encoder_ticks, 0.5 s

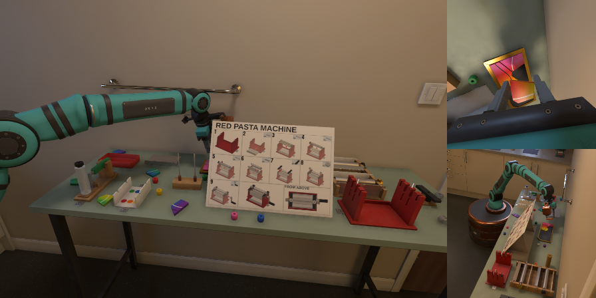R joints 68 30 61 3 69 50, 440 -888 947, 17 -29 -94, 86 -42 29, 49. Base. Camera -455 -662 1343, 87 -28 -41, -29 -96 3
2816,2390,2746,2082,2829,2612,49,0,0,2048

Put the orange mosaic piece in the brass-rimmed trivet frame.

2831,2474,2630,2150,2946,3091,45,0,0,2048
